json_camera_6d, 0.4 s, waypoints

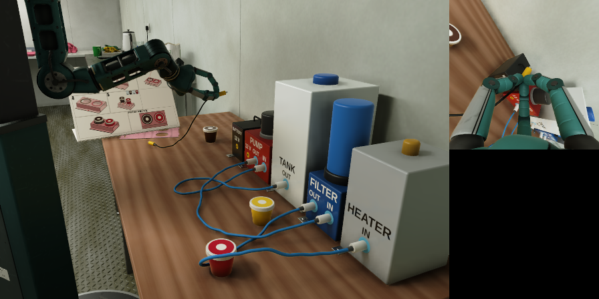R -33 -183 1153, 83 28 48, 54 -19 -82, 3, tips 0 -11 152, 7 4 150, -9 5 152. Base. Camera 450, 0 -94 -35
{"arm": {"position": [-0.033, -0.183, 1.153], "rotation": [0.138, -0.941, 0.308, 0.538, -0.190, -0.821], "gripper": 0.003, "thumb": [0.000, -0.011, 0.152], "index": [0.007, 0.004, 0.150], "middle": [-0.009, 0.005, 0.152]}, "base": [0.000, 0.000, 0.000]}

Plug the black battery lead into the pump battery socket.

{"arm": {"position": [-0.042, -0.091, 1.141], "rotation": [0.178, -0.926, 0.332, 0.557, -0.183, -0.810], "gripper": 0.000, "thumb": [0.000, -0.007, 0.150], "index": [0.006, 0.003, 0.150], "middle": [-0.005, 0.003, 0.150]}, "base": [0.000, 0.000, 0.000]}
